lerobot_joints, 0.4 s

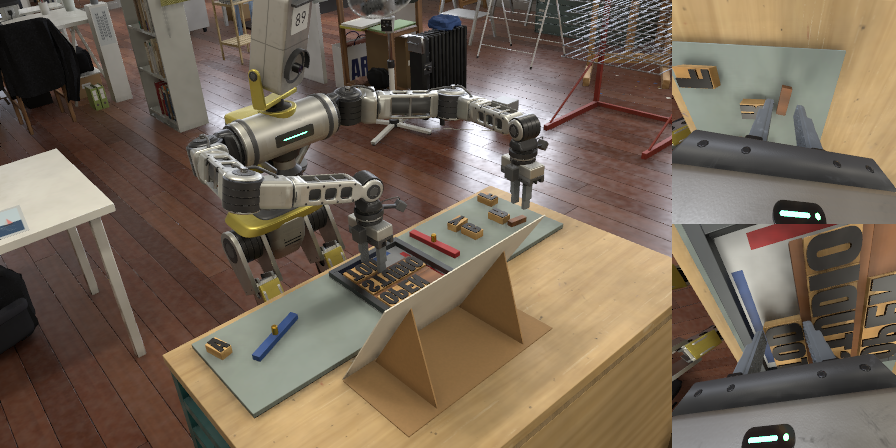R joints 97 15 -106 96 -85 76 -10, 411 -10 46, 0 0 -100, 100 0 0, 53. L joints 80 57 -76 71 83 -94 -87, 510 418 78, 0 0 -100, 98 -18 0, 30. Torso joints 381. Base. Camera 1405 -774 904, -71 48 -51, 60 79 -10
{"right_j1.pos": 96.9, "right_j2.pos": 15.2, "right_j3.pos": -105.5, "right_j4.pos": 96.5, "right_j5.pos": -85.0, "right_j6.pos": 75.7, "right_j7.pos": -10.5, "right_grip.pos": 48, "left_j1.pos": 80.5, "left_j2.pos": 57.3, "left_j3.pos": -76.3, "left_j4.pos": 71.1, "left_j5.pos": 83.1, "left_j6.pos": -93.7, "left_j7.pos": -87.5, "left_grip.pos": 27, "t1.pos": 381.1, "forward.pos": 0.0, "left.pos": 0.0, "turn_left.pos": 0.0}

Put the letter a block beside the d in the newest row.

{"right_j1.pos": 98.7, "right_j2.pos": 16.0, "right_j3.pos": -103.8, "right_j4.pos": 97.1, "right_j5.pos": -83.0, "right_j6.pos": 77.5, "right_j7.pos": -11.0, "right_grip.pos": 59, "left_j1.pos": 80.5, "left_j2.pos": 57.3, "left_j3.pos": -76.3, "left_j4.pos": 71.1, "left_j5.pos": 83.1, "left_j6.pos": -93.7, "left_j7.pos": -87.5, "left_grip.pos": 27, "t1.pos": 381.1, "forward.pos": 0.2, "left.pos": 0.0, "turn_left.pos": 0.0}
